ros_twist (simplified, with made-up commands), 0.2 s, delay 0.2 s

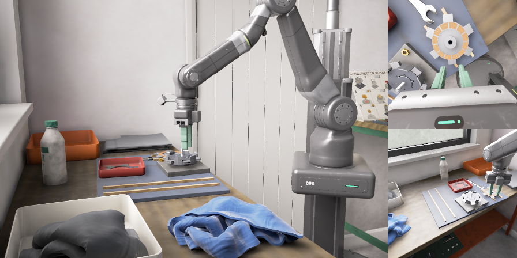R 269 -467 58, 0 0 -100, -100 4 0, 28. Camera 1455 -118 312, -95 -26 -16, -26 97 -1

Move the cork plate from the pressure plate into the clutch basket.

twist: {linear: {x: 0.000, y: 0.000, z: -0.049}, angular: {x: 0.00, y: 0.00, z: 0.00}}
gripper: {position: 0.028}
